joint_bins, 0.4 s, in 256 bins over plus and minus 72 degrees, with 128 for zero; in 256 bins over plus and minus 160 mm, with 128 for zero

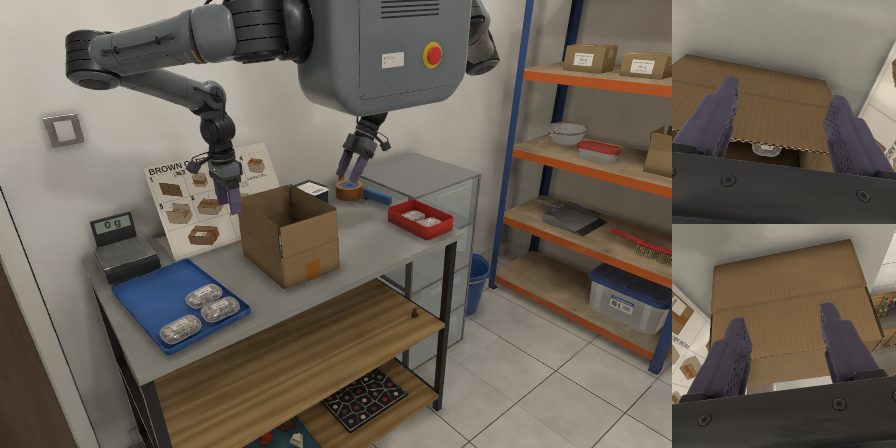R joints 52 59 -84 118 -50 -7 42, 337 -138 226, -4 53 -85, -100 -6 0, 57. L joints 81 49 -112 117 -66 -18 70, 360 235 219, 0 0 -100, 100 8 0, 70. Torso joints 669. Base. Camera -770 594 714, 76 -47 -44, -54 -84 -3

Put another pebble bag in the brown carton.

128 128 128 128 128 128 128 154 113 143 119 120 151 119 109 191 127 128 128 128
